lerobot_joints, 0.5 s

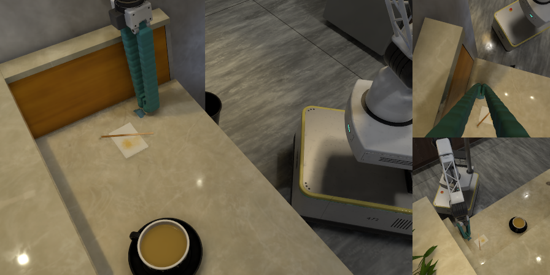R joints -26 30 82 0 68 -28, 857 384 839, 0 0 -100, -80 59 0, 0. Torso joints 186. Camera 557 1057 1570, 12 -61 -78, -98 -19 0
{"j1.pos": -25.7, "j2.pos": 29.6, "j3.pos": 82.5, "j4.pos": 0.1, "j5.pos": 67.8, "j6.pos": -27.9, "grip.pos": 0, "t1.pos": 186.4}

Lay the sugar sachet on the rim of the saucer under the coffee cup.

{"j1.pos": -28.8, "j2.pos": 27.0, "j3.pos": 82.2, "j4.pos": 0.0, "j5.pos": 70.8, "j6.pos": -24.9, "grip.pos": 0, "t1.pos": 186.5}
